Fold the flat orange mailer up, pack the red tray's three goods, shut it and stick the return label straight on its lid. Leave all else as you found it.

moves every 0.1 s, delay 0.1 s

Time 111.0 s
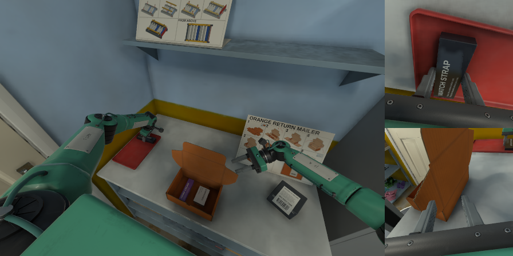C542 R547653345410542490490501599045e624605265 L413694430468594512464500407045e411594345

hold
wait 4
L501498497
hold
hold
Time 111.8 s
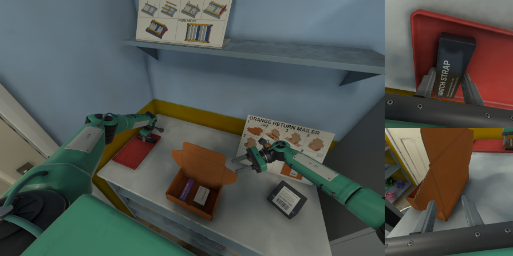C542 R547653345410542490490501599045e624605265 L414694430468594512464500407044e411594345

hold
L500486498
L502472496e489481503
L507458490e479470501
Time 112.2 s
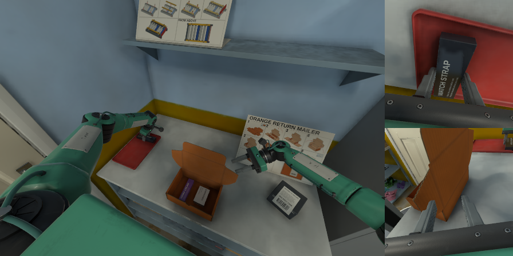C542 R547653345410542490490501599045e624605265 L414690430468594512464500407044e410592345

L513452481e472466496
L517458466e467468490
L520470452
L520485443499501500500
